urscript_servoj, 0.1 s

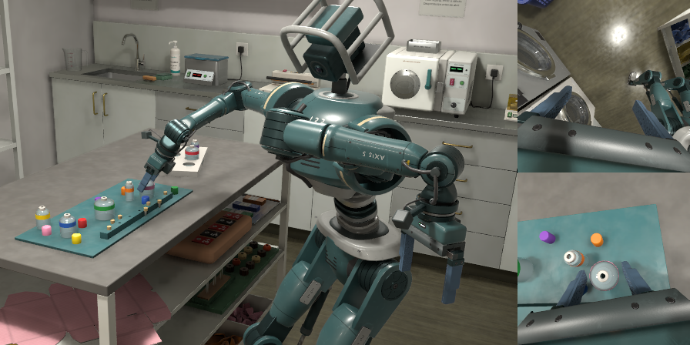R joints 66 88 -81 118 -129 68 77, 424 -467 50, 40 -30 -86, -59 -80 1, 63. L joints 109 13 80 112 71 88 53, 164 571 203, 0 0 -100, 0 -100 0, 110. Torso joints 388. Base. Camera 817 1320 706, -38 -87 -32, -92 39 4
servoj([1.1444, 1.5287, -1.4201, 2.0583, -2.2470, 1.1799, 1.3473]) # right
rq_move(108) # right
servoj([1.9049, 0.2345, 1.3890, 1.9582, 1.2325, 1.5389, 0.9245]) # left
rq_move(0) # left
set_torso([0.388])
set_base([0.000, 0.000, 0.0000])

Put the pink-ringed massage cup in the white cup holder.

servoj([1.1437, 1.5281, -1.4203, 2.0596, -2.2512, 1.1816, 1.3429]) # right
rq_move(173) # right
set_base([0.000, 0.000, -0.0001])
